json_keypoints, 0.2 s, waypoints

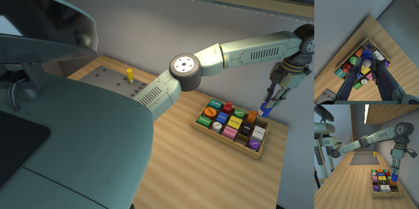R 657 -482 179, -1 1 -100, -85 -53 1, 22. Base. Camera 27 -252 677, 66 24 -71, 35 -94 0
{"arm": {"points": [658.5, -483.0, 299.3, 674.9, -471.2, 179.2, 639.4, -493.4, 179.5]}, "base": [0.0, 0.0, 0.000]}

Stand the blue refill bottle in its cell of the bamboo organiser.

{"arm": {"points": [656.2, -499.4, 290.9, 670.4, -490.6, 170.9, 641.9, -508.0, 170.9]}}
